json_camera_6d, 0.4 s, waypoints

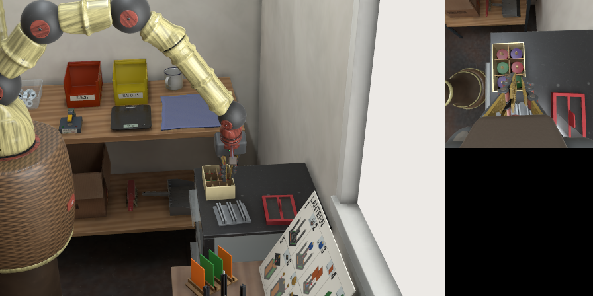R 18 78 2243, -4 62 78, 99 -7 10, 12. Camera 1255, 0 -87 -49
{"arm": {"position": [0.018, 0.078, 2.243], "rotation": [-0.112, -0.782, 0.613, 0.993, -0.066, 0.098], "gripper": 0.012}}

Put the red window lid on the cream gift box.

{"arm": {"position": [0.159, 0.124, 2.176], "rotation": [-0.057, -0.540, 0.839, 0.998, -0.035, 0.046], "gripper": 0.012}}
